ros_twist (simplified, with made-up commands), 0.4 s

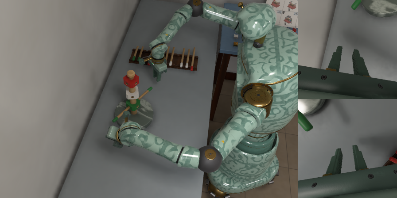R 567 -43 96, 2 3 -100, 67 -74 -1, 25. L 668 403 154, 49 -32 -81, -87 -6 -50, 25. Base. Camera 373 1022 1232, 14 -62 -77, -98 -21 -1

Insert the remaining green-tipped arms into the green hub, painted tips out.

right_twist: {linear: {x: -0.001, y: -0.046, z: 0.000}, angular: {x: 0.01, y: 0.02, z: -0.27}}
right_gripper: {position: 0.025}
left_twist: {linear: {x: -0.223, y: -0.040, z: 0.128}, angular: {x: -0.25, y: 0.52, z: 0.68}}
left_gripper: {position: 0.025}
cmd_vel: {linear: {x: 0.000, y: 0.000}, angular: {z: 0.000}}
